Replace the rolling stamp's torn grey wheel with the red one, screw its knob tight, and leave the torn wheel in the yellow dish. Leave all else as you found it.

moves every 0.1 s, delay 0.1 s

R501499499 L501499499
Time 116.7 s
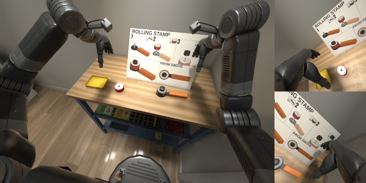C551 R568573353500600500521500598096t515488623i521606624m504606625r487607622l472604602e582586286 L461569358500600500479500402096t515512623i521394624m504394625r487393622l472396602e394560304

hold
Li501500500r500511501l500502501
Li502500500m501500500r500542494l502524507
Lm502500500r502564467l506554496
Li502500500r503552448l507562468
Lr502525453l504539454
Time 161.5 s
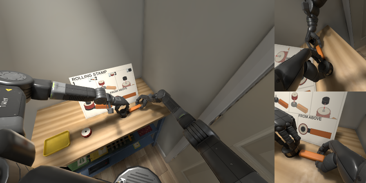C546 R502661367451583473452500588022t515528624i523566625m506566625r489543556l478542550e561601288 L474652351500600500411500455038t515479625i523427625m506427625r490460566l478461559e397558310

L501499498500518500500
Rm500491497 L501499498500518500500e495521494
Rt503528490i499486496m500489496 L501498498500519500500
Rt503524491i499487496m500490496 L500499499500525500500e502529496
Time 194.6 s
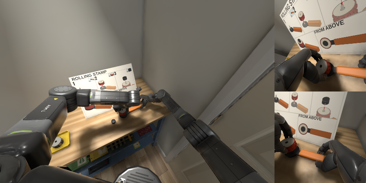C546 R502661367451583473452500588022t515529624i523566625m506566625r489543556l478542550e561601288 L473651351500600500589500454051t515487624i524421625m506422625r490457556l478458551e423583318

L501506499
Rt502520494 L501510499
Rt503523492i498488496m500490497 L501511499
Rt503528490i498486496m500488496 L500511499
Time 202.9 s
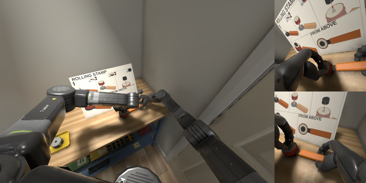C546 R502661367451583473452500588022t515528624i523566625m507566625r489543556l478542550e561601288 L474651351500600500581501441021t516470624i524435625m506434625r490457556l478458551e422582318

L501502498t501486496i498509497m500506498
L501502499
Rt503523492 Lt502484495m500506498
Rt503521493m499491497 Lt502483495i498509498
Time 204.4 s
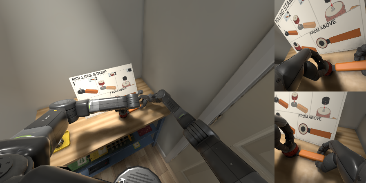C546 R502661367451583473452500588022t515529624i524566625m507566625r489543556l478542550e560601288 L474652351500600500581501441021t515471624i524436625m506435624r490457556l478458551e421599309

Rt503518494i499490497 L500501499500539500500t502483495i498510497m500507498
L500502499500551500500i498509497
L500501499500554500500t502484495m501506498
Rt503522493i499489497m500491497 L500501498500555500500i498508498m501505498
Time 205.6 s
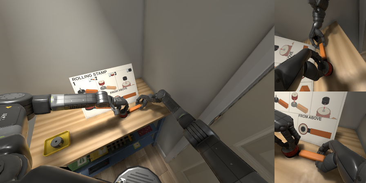C546 R503661368451583473452500588022t515528624i524566625m506566625r489543556l478542550e561601289 L475652351500600500420500440021t516472624i524437625m506436624r490457556l478458551e392571304

Rt504527490i498487496m499489496 L500501499500527500500t501483495i498507498m500504499
Rt504525491i498488496m499490496 L500501500500526500500t501484496m501503500
L501501500500527500500t501483495m501504499
Rt504528489i498485495m500488495 L501501500500533501500t500484495e512523503
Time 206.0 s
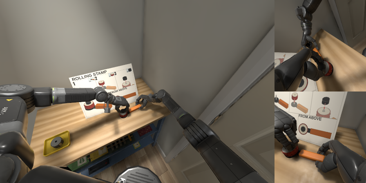C546 R502661368451583473452500588022t515529624i523566625m506566625r489543556l478542550e561601289 L474652351500600500403500475022t517472624i524436625m506436625r490457556l478458551e395570307

Rt505532486i498483494m500486494 L501501499500541501500
Rt505533486 L501501499500548500500t499485496m500503500
Rt505530488i499485495m499487495 L501501499500553500500t499483495m500504499
Ri499484495 L501501499500555500500t499481494i498509497
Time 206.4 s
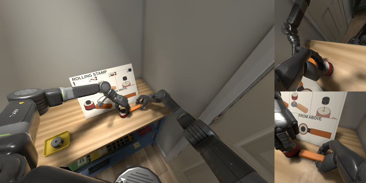C546 R503661367451583473452500588022t515529624i523566625m507566624r489543556l478542550e561601288 L474653351500600501406500534022t517472624i524436625m506436625r490457556l478458551e405578311

Rt505531488m499486495 L502502499500556501500e551503525
Rt504524492i498488496m499490497 L502501499500555501500
Rt503521493i498489496m499491497 L502501499500555501500t499480494m500505499e551495519
Rt504523492i498488496 L501502499500555501500t499478493i498511497m500506498
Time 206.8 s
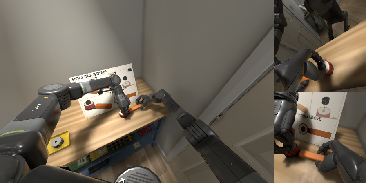C546 R502661367451583473452500588022t515528624i523565625m506566625r489543556l478542550e561601288 L474653351501600500458500591021t517472624i523436625m506436624r490457556l478458551e424578320

Rt504526491i499487496m500489496 L501501499500555501500e542493511
Rt505528490i499486496 L502501498500543501500i498512497
Rt505530488i498485495m500487495 L502501498500523501500
Rt504526490i498487496m499489496
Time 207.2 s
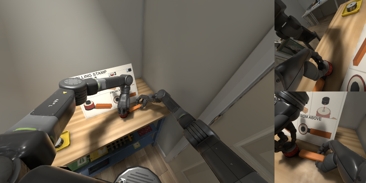C546 R502661367451583473452500588022t515528624i524565625m506566625r489543556l478542550e560601288 L474653351500600500519500598021t517471624i523435625m506435624r490457556l478458551e435576323

Rt503521493i498489497m499491497 Lt498480493i498511496
Rt504524492i498488496m499490496 L501501499t498481494i499510497m501505499
Rt505528490i498486496m499488496 Lt499490498i499505499m500503500
Lt501500500i500500501m500501500
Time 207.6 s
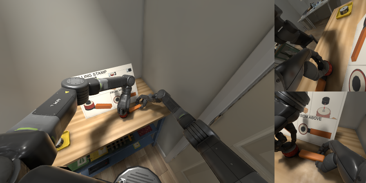C546 R502661367451583473452500588022t515528624i523566625m506566625r489543556l478542550e561601288 L474652351499600499525501597021t516471624i524435625m506435624r490457556l478458551e436576323

Ri499486495 Lt501501500i499499500m500500499
Rt505527490 Lt501501500i499499500m500499500
Lt500502500i499498500m500498500
Rt504526491i498487496m500489496 Lt500502500i500498500m500497500
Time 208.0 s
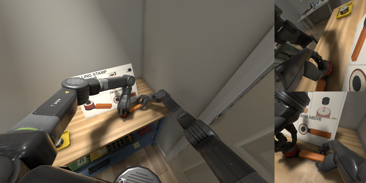C546 R502661367451583473452500588022t515529624i524565625m506566625r489543556l478542550e561601288 L474653351500600499525501597025t517473624i523433626m506434625r490457556l478458551e436576323

Lt499506500i500494500m500494500r500500503l500501503
Lt499507500i500494499r500501503
Lt499506500i500494500r500502507l501502506
Lt499503500r500501504
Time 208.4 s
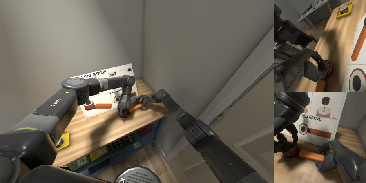C546 R502661367451583473452500588022t515528624i523565625m506566625r489543556l478542550e561601288 L474653351500600500525500597036t516479624i523427625m506428625r490458558l478459553e436576323

L499499499t499500500i501500500r500500504l500500503
Lr500500502l500500502
L499499499500489500500i500502500r500500502l500500502
L499499498501468500500t500499500r500500502l501501502
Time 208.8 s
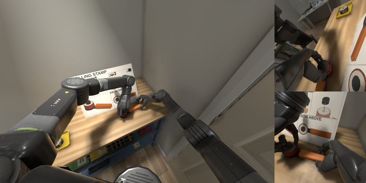C546 R502661367451583473452500588022t515528624i523566625m506566625r489543556l478542550e561601288 L474653351500600500524500597038t515480624i524426625m506428625r490459563l478460558e435577323

L499498499501452500500e468503493
L500498499500446499500r500501501
L501498499500445499500r500501501
L500498499500446499500e453500482
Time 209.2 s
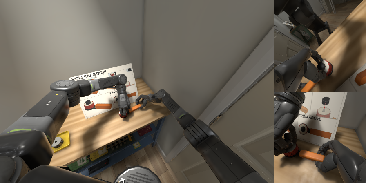C546 R502661367451583473452500588022t515528624i523566625m506566625r489543556l478542550e561601288 L474653351500600500458500591037t515479624i524427625m506428625r490459565l479461559e420578319

L500498499500445499500
L501498499500446499500
L501498498500447499500e459492477
L501497498500449499500
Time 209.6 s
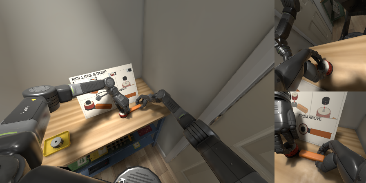C546 R502661367451583473452500588022t515528624i523566625m506566625r489543556l478542550e561601288 L474653351499600500406499534037t515479624i524427625m506428625r490460566l479461559e401576310

L501498499501454500500e476477489
L502498499501465500500e488472498
Rt504524491i499488496m499490496 L502498498501474499500e495475502
Rt504523492 L501498498500477499500
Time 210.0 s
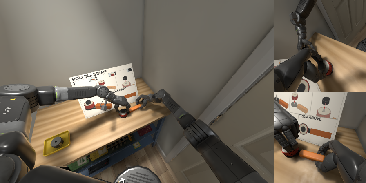C546 R502661367451583473452500588022t515529624i523566625m506566625r489543556l478542550e561601288 L474653351499600500403499476037t515479624i524427625m506428625r490460566l479461559e395566308

Rt503521493i499490497m500492497 L500499498500477500500
Rt504526491i498487496m500490496 L501498498500477500500
Rt504528490i498486496m500488496 L502498498500475500500
Rt503521493i499489497m499491497 L501499498500473500500
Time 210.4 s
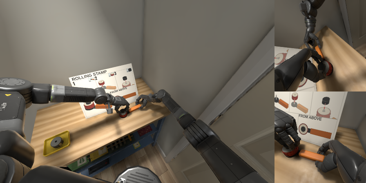C546 R502661367451583473452500588022t515529624i523566625m507566625r489543556l478542550e561601288 L474652351500600500416500446037t515479624i524427625m506428625r490460566l479461559e393566306

Rt503522493 L501499499500472500500
Rt503524491i499487496m499490496 L500499500500467500500
Rt503527490i498486495m499489495 L501498500500458500500
Rm500489496 L501498500501449500500e517524506
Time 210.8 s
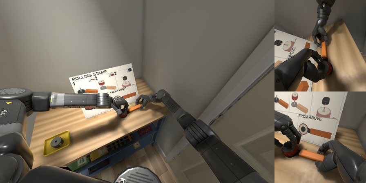C546 R502661367451583473452500588022t515529624i524566625m506566625r489543556l478542550e561601288 L474652351500600499448499415037t515479624i524427625m506428625r490460566l479461559e393575304

Rm500488495 L502498500501445500500
Rt504529488i498485495m500487495 L502498500500446500500
Rt503523492i499488496m499490497 L501499498500445501500e541525516
Rt503521493i499489497m499492497 L501499498500445501500
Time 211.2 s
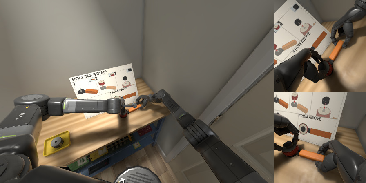C546 R502661367451583473452500588022t515529624i523566625m507566624r489543556l478542550e561601288 L474652351501600500513500401037t515479624i524427625m506428625r490460566l479461559e402584307

L501499499499446501500
Rt503520493 L501500498499456501500e537517508
L501499497499476501500
hold
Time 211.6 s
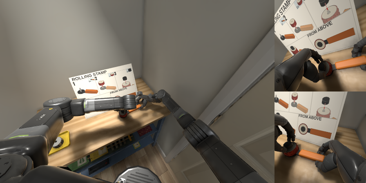C546 R502661367451583473452500588022t516528624i524566625m506566625r489543556l478542550e560601288 L474652351501600501580500439037t515479624i524427625m506428625r490460566l479461559e420593312

Rt503523492i498488496m499490497
L501499499
Rt503525491i498487496m499490496
Rt504528489i498485495m500488495
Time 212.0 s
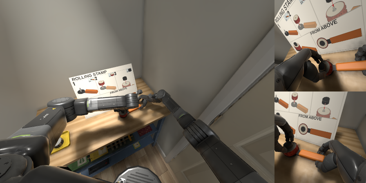C546 R502661367451583473452500588022t515528624i523566625m506566625r489543556l478542550e561601288 L474652351500600500581500441037t515479624i524427625m506428625r490460566l479461559e420593312

Rt504532487i498484494m500486494
Rt504533486i498483494m499485494
Rt504531488i498484495m499487495 Lt500495500i500505500m501504500
Rt503523492i499488496m499490497
Rt503525491i499487496m500490496 Li500505500
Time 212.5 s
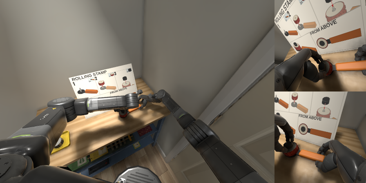C546 R502661367451583473452500588022t515529624i523566625m506566625r489543556l478542550e561601288 L474652351500600500581500441030t515476624i524431625m506430625r490460566l479461559e420593312

Rt503524492m500490497 Lt500496500i500505500m500504500
Rt503520493i499490497m500492497 Lt500496500m500504500
Rt502519494 Lt500494499i500503499m500502500
Lt502478492i498511496m499509496r500500498l500499498
Lt504465485i497518493m499515493r500500497l500500497
Rt502521493i499489497 L500499499500510501500t504467486l501500497
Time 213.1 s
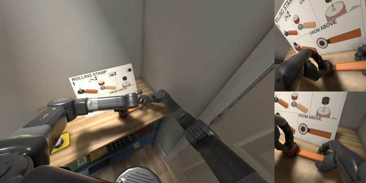C546 R502661367451583473452500588023t516528624i523566625m507566625r489543556l478542550e561601288 L474652351501600500581500441022t515471624i524434625m506434624r490460565l479461558e420593312

Rt502523493m499491497 L500499499500530501500i498519494m499515494r500500497l501500497
Rt502524492i498488496 L500498499501547500500r500500497e463479494
Rm499490497 L500498499501553499500t503470488i498518494l500500498
L501498499500555500500t502474490i498515495m500512495r500500497l500500498
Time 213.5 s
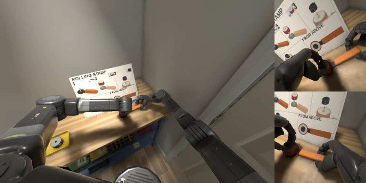C546 R502661367451583473452500588022t515528624i523566625m506566625r489543556l478542550e561601288 L474652351500600500536500407021t516470624i524435625m505435624r491460561l479461555e408586310

L501498499500556500500t501479493i498512497m501509497l500500498e461474485
L501498499500555499500t500482494i498510497m501507497r500499497l500499498
L501498498500554499500t500485496i498509498m501507498
L501498498500549499500t500488497i499508498m500505498r499499498l500499499e484474495
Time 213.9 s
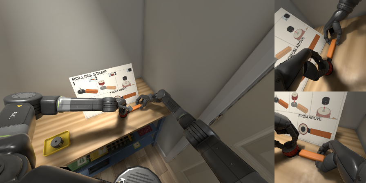C546 R502661367451583473452500588022t515528624i523566625m506566625r489543556l478542550e561601288 L474652351499600499460499408022t515471624i523434625m506434625r491459558l479460552e394576304

L501498499501540499500t500489497r499499499l500499499
Rt504526491i499487496m499489496 L501498500500532499500
Rt504530488i499485495m499487495 L501498499500529499500t501487496r500498499l500499499e507473512
Rt505532486i498484494m499486494 L501498499500526499500t501484495i498510497m500507497
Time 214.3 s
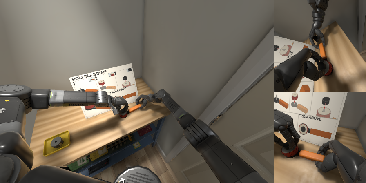C546 R502661367451583473452500588022t515529624i524565625m506566625r489543556l478542550e561601288 L474652350500600499420499440022t515472624i524435625m506434624r490458557l478459551e393566306

Rt504532487 L501498500501523500500t502481494m500508497
L501498500501521500500t502479493i498512496m500509496
L501498499500521500500t502478493m500510497e502511500
Rt504530488i499485495m500487495 L501498499500521500500
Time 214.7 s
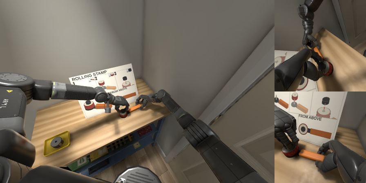C546 R502661367451583473452500588022t515529624i523565625m506566625r489543556l478542550e561601288 L474652351499600500406500465022t515471624i523435625m506435624r490457556l478458551e396560309

L501499498500523500500t502477492i498512496e500527495
L501498498500533500500t502478493e506531498
Rt504528489i498486495m499488495 L501498498500543500500t502481494i499510497m499508497
Rt503523492i498489497m499490497 L501498499500549499500t502482495m499507497
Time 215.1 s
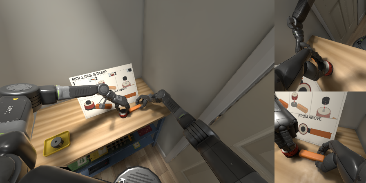C546 R502661367451583473452500588022t515529624i524565625m507566625r489543556l478542550e561601288 L474652351499600500401499513022t515471624i523435625m506435625r490457556l478458551e399573309

Rt503522493m499491497 L501499499500553499500t502483495i499509497
Rt503524491i499488496m499490496 L501499499500554500500t501484495m500506497
Rt503527490i499486496m499488496 L501499499501555501500t501485496i499508498e549502523
L501499499501555501500t501484495
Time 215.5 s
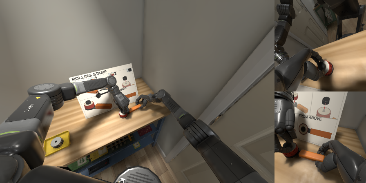C546 R502661367451583473452500588022t515529624i524566625m506566625r489543556l478542550e561601288 L474652351501600500438501578022t515472624i524435625m506435624r490457556l478458551e416577318

Rm500488495 L501499499501555501500t502481494i498511497m500508497e549496517
L500499499501555501500e545492514
Rt503525491i498487496m500489496 L500498499501554502500
Rt503523492i498488496m499490496 L499498500501538502500t502480494
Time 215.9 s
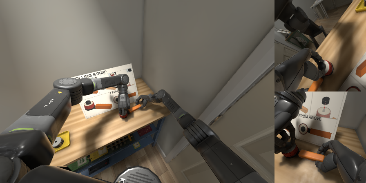C546 R502661367451583473452500588022t515529624i524565625m507566625r489543556l478542550e560601288 L474652350501600500512500599022t515472624i523435625m506435624r490457556l478458551e433575323

hold
Rt503524492m499489496 Lt501480494
Lt501485496i499508498m500506498
Rt503525491i498487496 Lt500489497i499506498m500504498
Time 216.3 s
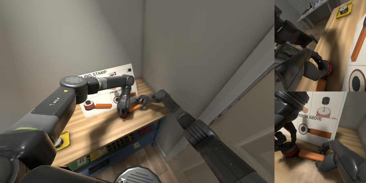C546 R502661367451583473452500588022t515528624i524566625m507566625r489543556l478542550e561601288 L474652351500600500525500597022t515472624i523435625m506435624r490457556l478458551e435574324

Lt500495499i500503499m500502499
Lt501500500i500499500m500499500
Lt500501500
Lt500501500i500498500m500498500
Lt500502500i500498500m500498500
Lt500504500i500495500m500495500
Lt500505500i500495500m500495500r500502503l500501501
Rt503523492i498488496m499490496 Lr500502507l500502505
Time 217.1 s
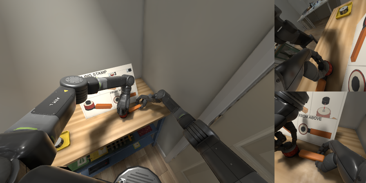C546 R502661367451583473452500588022t515528624i524566625m507566625r489543556l478542550e561601288 L474652351500600500525500597031t515476624i524430625m506430625r490457556l478458551e435574324

Rt503520494i498490497m499492497 Lm500498501r500501505l500502504
Rt502519494 L501499498500499500500r500500503
Rt503523492i499488496m499490496 L501499498500483500500r500500502l501501503e494500500
Rt503526491i499487496m499489496 L501499499500462500500l501501503
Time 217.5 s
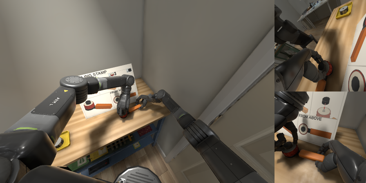C546 R502661367451583473452500588023t515528624i523566625m506566625r489543556l478542550e560601288 L474652351500600500523500597037t515479624i524428625m506427625r490459562l478461555e434574324

Rt504530489i498485495m499487495 L500499500500448500500r500500502
Rt504530488 L499499499500446499500r500500502l500500502e459503489
L499499498500445499500r500500502
L500498498500445499500
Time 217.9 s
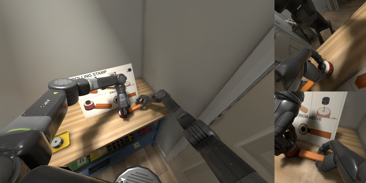C546 R502661367451583473452500588022t515529624i523566625m506566625r489543556l478542550e561601288 L474652351500600501453499588037t515479624i524428625m506427626r490459564l479461558e418575319

L501498498499444499500r500501501e452497478
Rt504528489i499485495 L501498499500445499500l500500501
L501498499500448500500
Rt504527490i499486496m500488496 L501499498500451500500e471483484
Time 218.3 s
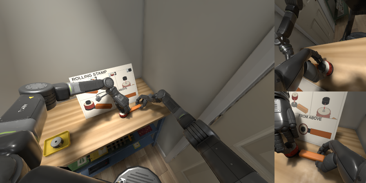C546 R502661367451583473452500588022t515529624i523566625m506566625r489543556l478542550e561601288 L474652351499600500404499528037t515479624i524428625m506427626r490460566l478461559e401573310

L501498498501459499500e482474493
Rt503526491m500489496 L501498498501470499500e493475500
Rt503522492i498488496m499490496 L501498499500478499500e499478503
Rt502516495i499491497m499493497 L501499499500482499500
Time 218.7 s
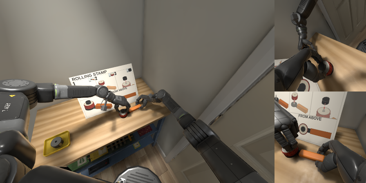C546 R503661367451583473452500588022t515529624i524566625m507566625r489543556l478542550e561601288 L474652351499600500403499476037t515479624i524428625m506427626r490460566l478461560e396563309

Rt502515496m499494498 L501499498500483500500
Rt502519494i499490497m500492497 L501499497500483500500
Rt503523492i498489496m500491497 L501498498500481500500
L501499498499477500500
